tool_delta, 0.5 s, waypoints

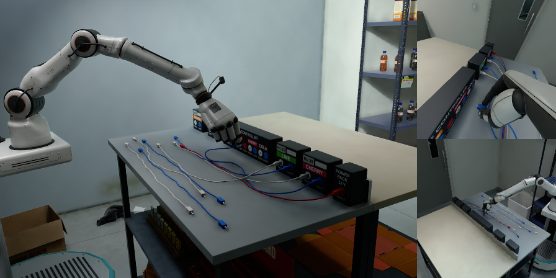R 87 413 1350, 32 92 22, 44 6 -90, 0, tips 22 51 176, 23 81 178, 9 64 89, -14 61 79, -31 60 72. Base. Camera 492, -1 28 96, 100 4 0

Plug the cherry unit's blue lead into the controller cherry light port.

R509515533495500507500t501510497i501490497m500500500r499501500l501500500 B500500500
